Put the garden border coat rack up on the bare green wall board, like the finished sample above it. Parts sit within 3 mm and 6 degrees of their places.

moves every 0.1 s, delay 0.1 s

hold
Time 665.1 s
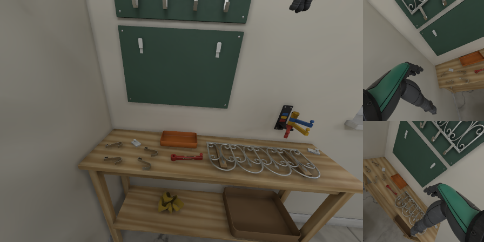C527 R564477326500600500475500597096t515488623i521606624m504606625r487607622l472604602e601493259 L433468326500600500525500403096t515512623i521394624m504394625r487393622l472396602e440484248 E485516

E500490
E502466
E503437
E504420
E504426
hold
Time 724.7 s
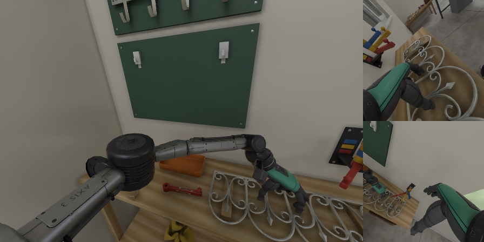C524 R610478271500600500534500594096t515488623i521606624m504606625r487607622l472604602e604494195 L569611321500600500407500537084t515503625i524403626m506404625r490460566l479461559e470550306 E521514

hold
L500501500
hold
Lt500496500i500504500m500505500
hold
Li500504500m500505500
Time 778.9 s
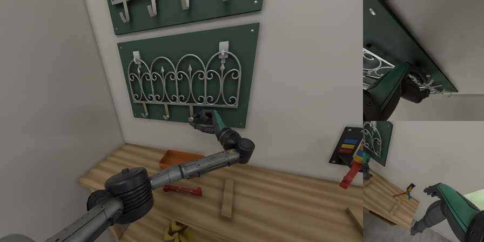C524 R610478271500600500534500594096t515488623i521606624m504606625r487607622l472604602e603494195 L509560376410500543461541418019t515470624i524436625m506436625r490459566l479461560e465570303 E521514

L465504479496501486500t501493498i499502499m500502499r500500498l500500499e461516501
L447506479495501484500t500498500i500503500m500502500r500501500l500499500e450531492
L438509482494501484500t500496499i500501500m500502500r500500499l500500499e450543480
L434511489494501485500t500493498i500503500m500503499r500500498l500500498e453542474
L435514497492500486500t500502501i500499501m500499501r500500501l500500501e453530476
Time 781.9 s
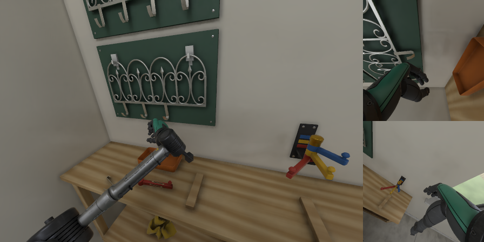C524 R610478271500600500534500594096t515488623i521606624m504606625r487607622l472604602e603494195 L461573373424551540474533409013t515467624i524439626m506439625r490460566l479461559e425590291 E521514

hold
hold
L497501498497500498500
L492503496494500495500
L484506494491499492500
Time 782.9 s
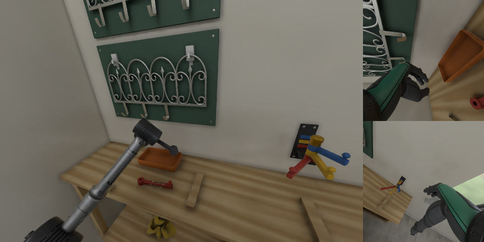C524 R610478271500600500534500594096t515488623i521606624m504606625r487607622l472604602e604494195 L449580367439576522481513403013t515467624i524439626m506439625r490460566l479461559e421591287 E521514

L459518485486500480500
L458519483487500479500
L455521482489500478500
L453522481492499477500
L454521481495499478500
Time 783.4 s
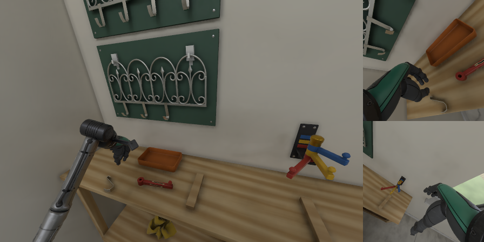C524 R610478271500600500534500594096t515488623i521606624m504606625r487607622l472604602e604494195 L428591358472596502481497402013t515467624i524439626m506439625r490460566l479461559e413597275 E521514

L459518482498499481500
L468514486500499486500
L478511490501499490500
L488506495
hold
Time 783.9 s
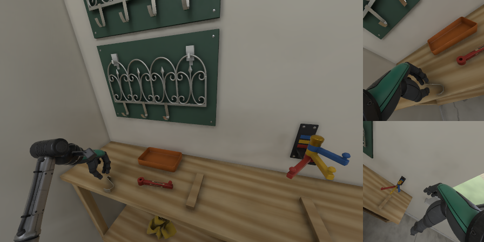C524 R610478271500600500534500594096t515488623i521606624m504606625r487607622l472604602e604494195 L413600350500600501482501402013t515467624i524439626m506439625r490460566l479461559e413604263 E521514

hold
hold
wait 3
L501499500
hold
hold
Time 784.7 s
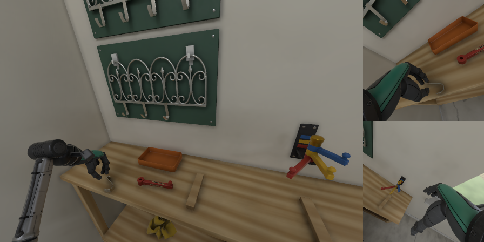C524 R610478271500600500534500594096t515488623i521606624m504606625r487607622l472604602e604494195 L413600350500600500482500402013t515467624i524439626m506439625r490460566l479461559e413604262 E521514

L500500500
hold
L501501499
L503507495
L506515490500501499500
L509522486
L509526486
L506524491499501500500
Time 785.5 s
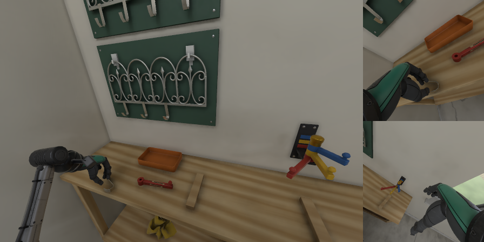C524 R610478271500600500534500594096t515488623i521606624m504606625r487607622l472604602e604494195 L415605347501600500481501402013t515467624i524439626m506439625r490460566l479461559e415607257 E521514

L503519496
L501513500500500500500
L500510500
L500505500
hold
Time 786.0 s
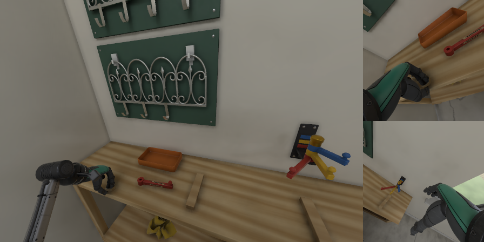C524 R610478271500600500534500594096t515488623i521606624m504606625r487607622l472604602e604494195 L417614345501600500481500402013t515467624i524440626m506439625r490460566l479461559e417609250 E521514

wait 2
Li500499499
L499501499t500497500i500503500m500502500
Lt500495500i500505500m500504500
Li500505500m500504500
Lt500495500i499507499m500505500
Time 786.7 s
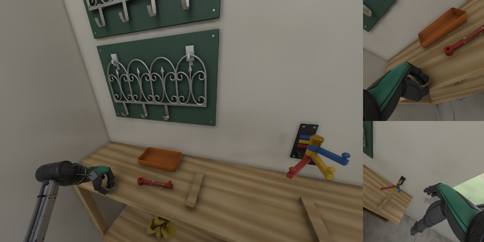C524 R610478271500600500534500594096t515488623i521606624m504606625r487607622l472604602e604494195 L417614345501600501481501402009t515465624i524441626m506441625r490460566l479461559e417610250 E521514

Lt500496500i499506500m500505500
L500501500t500496500i500506500m500505500
Lt500497499i500502499m500501499
Lt501491497i499503498m500502498r500500498l500500499
Lt502485494i498505497m499505497r500500497l501500497
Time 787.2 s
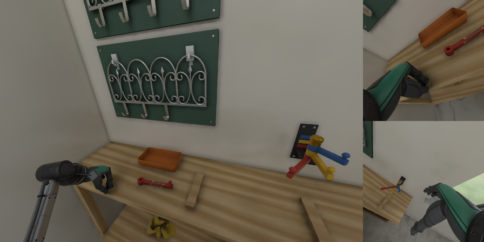C524 R610478271500600500534500594096t515488623i521606624m504606625r487607622l472604602e604494195 L417614345500600501481501402000t515462625i524447626m506446626r490460566l479461559e417609250 E521514

Lt502484494i498507497m499506497
Lt502484494i498508497m499507497r500500497l501499497
L500499500m500507497r500500497l501500498
L500496500l500500498
L500491500t502487496i499506498m500506498r500500497l500500498
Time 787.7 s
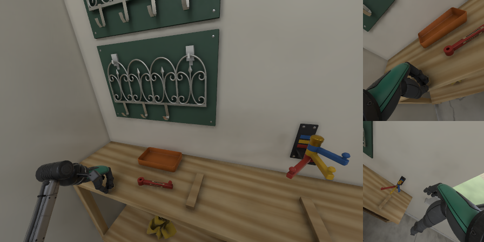C524 R610478271500600500534500594096t515488623i521606624m504606625r487607622l472604602e604494195 L417614345500600500481500402000t515460624i523447625m506446625r490460562l479460556e417609250 E521514

L499488500t501490496i499505498m500504498l500500498
L499486500r500499497l500499498
L500487500m499505497l500499498
L500489500
L500492500t501490497r499499498l500499499
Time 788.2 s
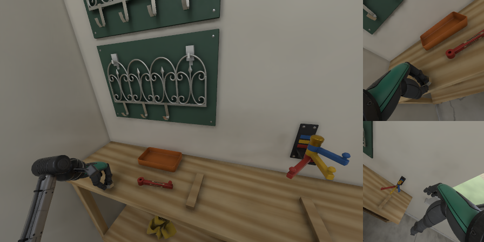C524 R610478271500600500534500594096t515488623i521606624m504606625r487607622l472604602e604494195 L416608345500600500481500402000t515460624i524446625m506446625r491459558l479460552e416608253 E521514

hold
hold
Lr500498499l500499499
hold
L501499500
L507497500502500503500
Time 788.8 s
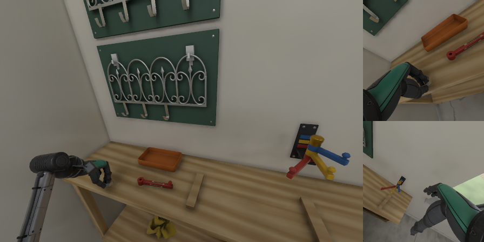C524 R610478271500600500534500594096t515488623i521606624m504606625r487607622l472604602e604494195 L416607345500600500481500402000t515460624i524446625m506446625r490457556l478458551e415608254 E521514

L513494501504501507500e504502498
L522489502507501511500
L529484503509501514500
L536480506511500517500
L541476510513500520500
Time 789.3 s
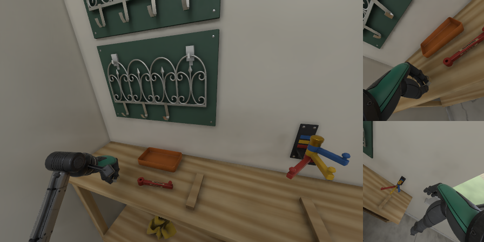C524 R610478271500600500534500594096t515488623i521606624m504606625r487607622l472604602e604494195 L426602346483598511479507402000t515460624i524446625m506446625r490457556l478458551e416608254 E521514

L543473513514500521500
L544472514514500521500
L545472516513500521500
L546472517513500522500
L547472519514499522500
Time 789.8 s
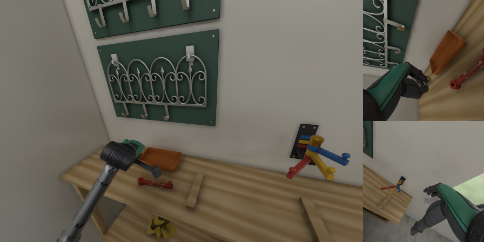C524 R610478271500600500534500594096t515488623i521606624m504606625r487607622l472604602e604494195 L447587354449580532474521406000t515460624i524446625m506446625r490457556l478458551e417604266 E521514

L549473519514499521500t501489496i499506498m500505498
L550473519514499521500
L552474519514499521500t501488496
L553474518514498521500t501487495i498507497m500507497
L553475517514497521500t501485495i498508497
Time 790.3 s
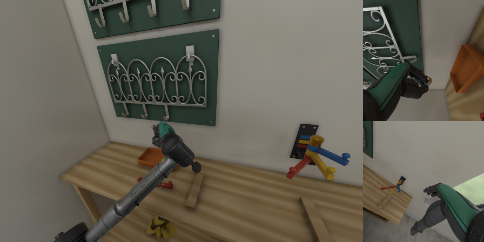C524 R610478271500600500534500594096t515488623i521606624m504606625r487607622l472604602e604494195 L471572364423545545467533411000t515460624i524447625m506445625r490457556l478458551e432597286 E521514

L553475515514497521500m500508496
L553476513513497520500
L547478510512497517500
L539482507510497513500
L528487505507498510500
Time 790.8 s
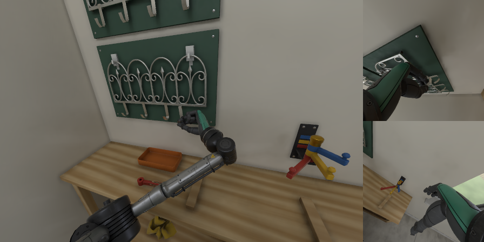C524 R610478271500600500534500594096t515488623i521606624m504606625r487607622l472604602e603494195 L497558371411506545461540417000t515459624i524447625m507446625r490457556l478458551e454587296 E521514

L519491503505498507500t502488495i498506497m499506496
L509496501t501490496i499505498m499505497
hold
L499500500
hold
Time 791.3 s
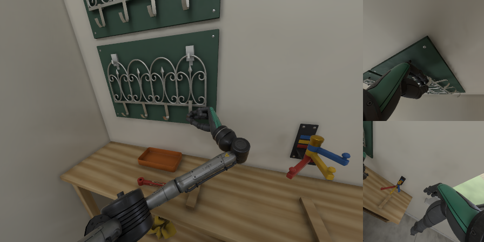C524 R610478271500600500534500594096t515488623i521606624m504606625r487607622l472604602e604494195 L504555372410496543460542419000t515460624i524447625m507445625r490457556l478458551e463582297 E521514

hold
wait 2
L499500501501500500500
L499501503503500500500
L499502504504500500500
L500502503503500500500
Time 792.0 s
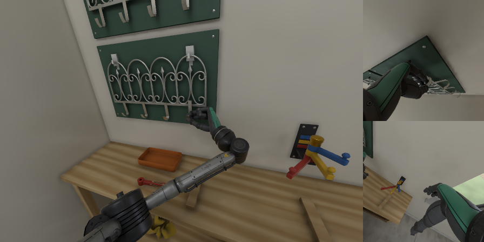C524 R610478271500600500534500594096t515488623i521606624m504606625r487607622l472604602e604494195 L503555373410495543460543419000t515460624i524447625m507445625r490457556l478458551e463582297 E521514

L501501504
L502500505
L502500507
L503500507t502490497
L503500506
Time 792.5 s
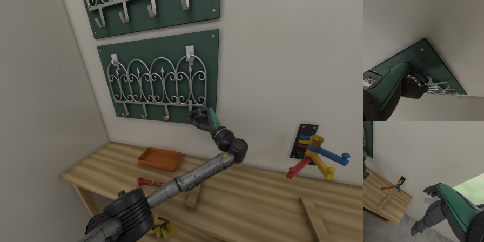C524 R610478271500600500534500594096t515488623i521606624m504606625r487607622l472604602e604494195 L504555375410494543460545420000t515460624i524447625m507445625r490457556l478458551e464581297 E521514

L502501504499501501500
L501503503
L500505501499500500500
L499506499
L499506498
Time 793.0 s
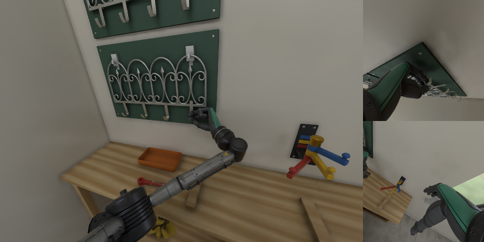C524 R610478271500600500534500594096t515488623i521606624m504606625r487607622l472604602e604494195 L505557377410494543459544420000t515460624i524447625m507446625r490457556l478458551e465581297 E521514

L499506499501500500500
L499506499
L499504499501500500500
hold
L500500500
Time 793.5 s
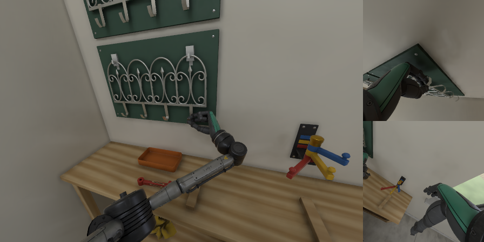C524 R610478271500600500534500594096t515488623i521606624m504606625r487607622l472604602e604494195 L504560377410494543459545420000t515460624i524447625m507446625r490457556l478458551e465582296 E521514

hold
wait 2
Lm499505498
Lt501495498i499503499m500502499
Lt500501500i500499500m501500500
Lm500499500
